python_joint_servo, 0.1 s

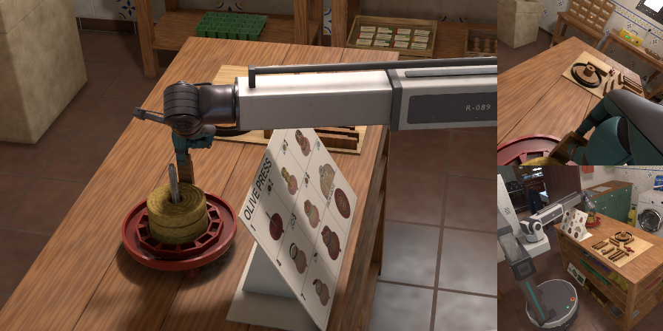R joints -17 92 259 -37 -93 110, 807 111 176, 19 3 -98, -2 -100 -3, 0, tips 15 38 122, 16 58 121, 7 33 70, -8 29 64, -17 30 57. Torso joints 712. Base. Camera 286 1400 1137, 23 -78 -58, -97 -25 -5
arm.servo_j([-0.297, 1.599, 0.259, -0.640, -1.627, 1.921])
arm.gripper.move(0.000)
arm.move_thumb(0.015, 0.038, 0.122)
arm.move_index(0.016, 0.058, 0.121)
arm.move_middle(0.007, 0.033, 0.070)
arm.move_ring(-0.008, 0.029, 0.064)
arm.move_little(-0.017, 0.030, 0.057)
torso.move(0.712)
base.move(0.000, 0.000, 0.000)

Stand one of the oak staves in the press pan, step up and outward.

arm.servo_j([-0.296, 1.591, 0.261, -0.636, -1.626, 1.920])
arm.move_thumb(0.016, 0.047, 0.118)
arm.move_index(0.017, 0.049, 0.118)
arm.move_ring(-0.008, 0.029, 0.063)
arm.move_little(-0.016, 0.030, 0.057)
